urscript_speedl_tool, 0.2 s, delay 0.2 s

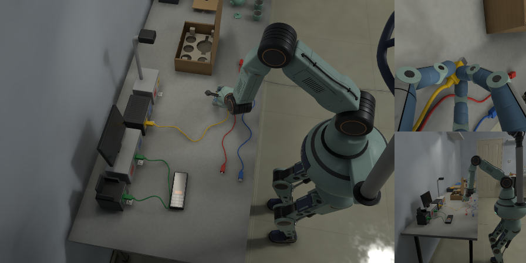R 105 1288 998, -25 66 71, 71 -38 60, 6, tips 0 -15 146, 2 1 144, -13 9 146. Base. Camera 1338, 1 85 53, 100 -1 0

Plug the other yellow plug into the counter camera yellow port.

speedl(in_tool([0.169, -0.053, 0.075, 0.57, 0.53, -0.60]), a=5)
rq_move(255)
set_thumb([0.000, 0.014, -0.001])
set_index([-0.013, -0.003, -0.001])
set_middle([0.015, -0.010, -0.010])
set_base([0.000, 0.000, 0.00])
